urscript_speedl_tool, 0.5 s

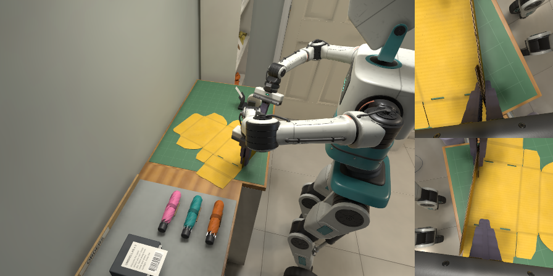R 256 755 967, -22 93 -29, -81 -1 58, 0. L 173 824 784, 0 100 0, 81 0 -59, 7. Base. Camera 851, 1 66 75, 100 -1 0

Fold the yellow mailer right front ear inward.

speedl(in_tool([-0.116, -0.138, 0.011, 0.00, -0.22, 0.01]), a=5) # right
rq_move(255) # right
speedl(in_tool([0.000, 0.000, 0.000, 0.00, 0.00, 0.00]), a=5) # left
rq_move(255) # left
set_base([0.000, 0.000, 0.000])
